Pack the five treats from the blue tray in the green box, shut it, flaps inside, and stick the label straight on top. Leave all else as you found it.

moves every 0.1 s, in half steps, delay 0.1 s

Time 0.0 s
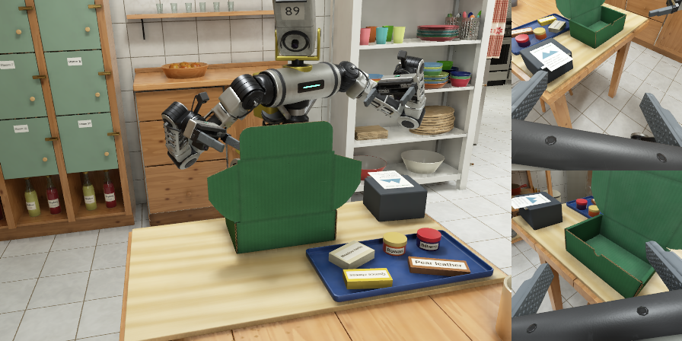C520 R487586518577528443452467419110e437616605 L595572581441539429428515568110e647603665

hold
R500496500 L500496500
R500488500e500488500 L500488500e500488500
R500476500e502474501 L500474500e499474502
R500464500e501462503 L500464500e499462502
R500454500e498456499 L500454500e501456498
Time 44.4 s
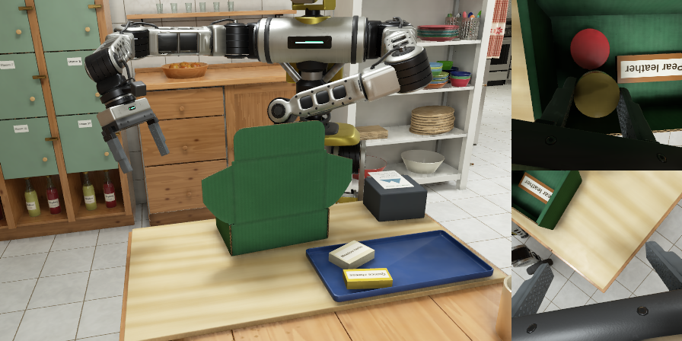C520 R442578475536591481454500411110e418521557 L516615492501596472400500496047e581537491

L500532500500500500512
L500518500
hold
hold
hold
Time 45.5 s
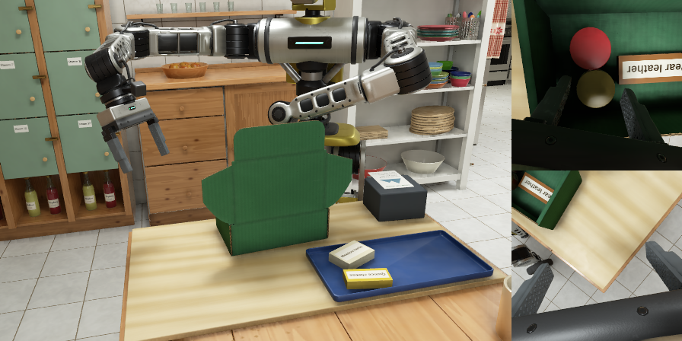C520 R442578475536591481454500411110e418521557 L517608492501596472400500496059e583530490

L548428502500512500500
L575460502499518502500e584458497
L593488502497522501500e601474504
L601500504497524501500e612488513
L600500501497524501500e618488523
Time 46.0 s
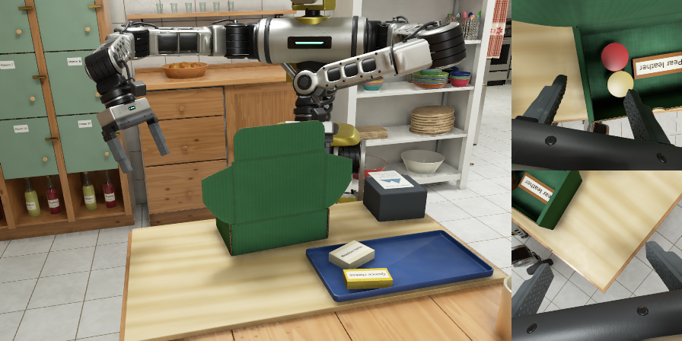C520 R442578475536591481454500411110e418521557 L535596492496595470401499511068e607522490

L599500494497526501500e623492537
L597502481496528500500e625492549
L589506462495528502500e614494559
L578504443495528502500e597492562
L563506424497528501500
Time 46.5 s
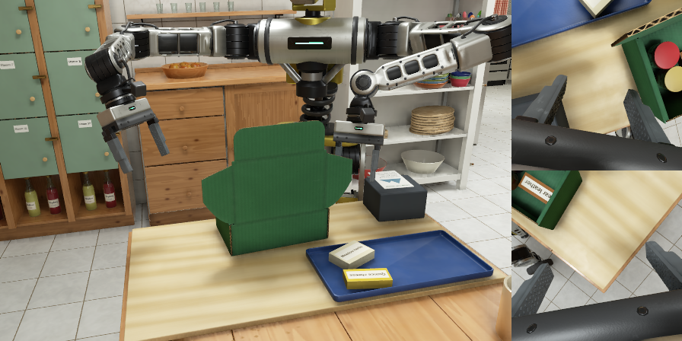C520 R442578475536591481454500411110e418521557 L560596486486594469407498536068e638519503

L546508411497528501500
L528510404495528502500
L510512404495530502500
L479516409495532502500e462498468
L451520420495534502500e442504455
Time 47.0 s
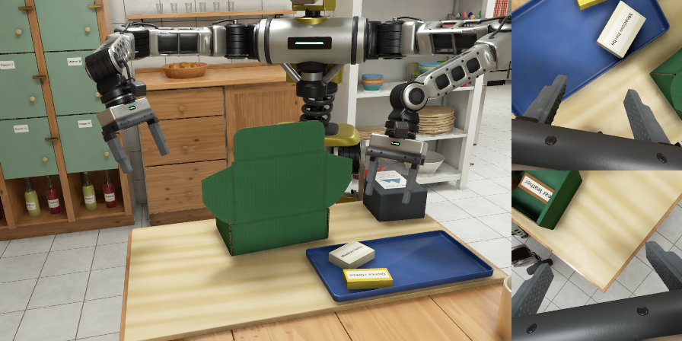C520 R442578475536591481454500411110e418521557 L568599461476593471420498559068e640520504

L426522438493532501500
L415522460496526500500
L422514477497520501500
L442512487497514501500
L468506493497508501500
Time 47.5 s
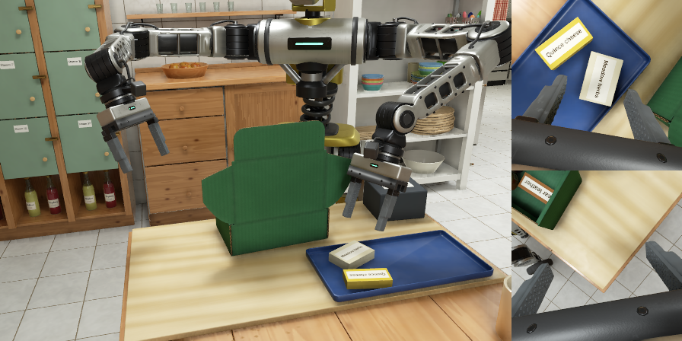C520 R442578475536591481454500411110e418522557 L549604449469592475436499577068e623524494

L489502499
hold
hold
L496524496
L490548493
